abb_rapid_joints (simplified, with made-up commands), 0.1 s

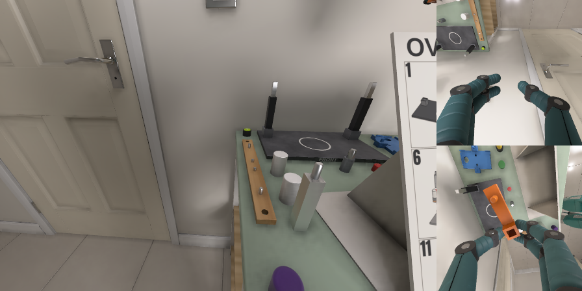R joints 123 108 -89 97 -67 101 47, 400 -462 339, 4 9 -99, -87 49 1, 12, tips 0 -14 145, 12 17 146, -12 13 146. L joints 149 -11 96 49 103 109 64, 576 -2 532, 38 -18 -91, 42 91 0, 28, tips 0 23 145, 12 -22 147, -12 -22 147. Torso joints 450. Base. Head -18 28. Camera 192 -28 240, 84 -27 -47, -31 -95 0
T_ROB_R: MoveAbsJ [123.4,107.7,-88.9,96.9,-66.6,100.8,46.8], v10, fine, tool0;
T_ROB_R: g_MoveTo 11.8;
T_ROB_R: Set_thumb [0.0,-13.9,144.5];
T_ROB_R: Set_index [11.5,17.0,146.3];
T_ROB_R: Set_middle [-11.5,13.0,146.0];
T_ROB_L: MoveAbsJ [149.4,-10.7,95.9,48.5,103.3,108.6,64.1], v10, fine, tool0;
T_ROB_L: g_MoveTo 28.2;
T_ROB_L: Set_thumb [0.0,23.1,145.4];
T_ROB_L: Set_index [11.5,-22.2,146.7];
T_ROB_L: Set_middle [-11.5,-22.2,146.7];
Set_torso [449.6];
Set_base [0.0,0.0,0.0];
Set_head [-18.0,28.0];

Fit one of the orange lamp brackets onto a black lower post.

T_ROB_R: g_MoveTo 0.0;
T_ROB_R: Set_thumb [0.0,-5.3,141.5];
T_ROB_R: Set_index [11.5,4.9,141.7];
T_ROB_R: Set_middle [-11.5,11.5,145.6];
T_ROB_L: MoveAbsJ [149.4,-10.6,95.9,48.4,103.3,108.6,64.1], v30, fine, tool0;
T_ROB_L: g_MoveTo 27.9;
T_ROB_L: Set_thumb [0.0,22.7,145.4];
T_ROB_L: Set_index [11.5,-22.3,146.6];
T_ROB_L: Set_middle [-11.5,-22.1,146.6];
Set_base [-2.7,-8.0,1.2];
